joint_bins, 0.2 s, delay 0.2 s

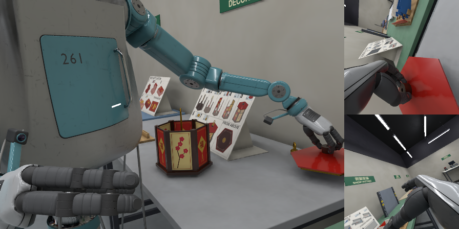R joints -32 14 0 125 32 10 44, 379 -223 265, 78 61 -13, 60 -68 43, 96, tips 15 -12 123, 21 106 124, 4 106 125. L joints 25 49 -24 65 62 -32 -55, 541 517 92, 30 42 -85, -82 58 0, 24, tips 15 -24 124, 22 -62 125, 4 -65 125. Torso joints 457. Base. Camera 552 -413 385, -50 84 -19, 86 50 -7

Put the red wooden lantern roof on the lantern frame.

128 128 128 128 128 128 128 255 128 128 128 128 128 128 128 128 128 131 127 128 131 122 124 134 25 128 128 128 128 128 128 128 128 128 128 128 128 128
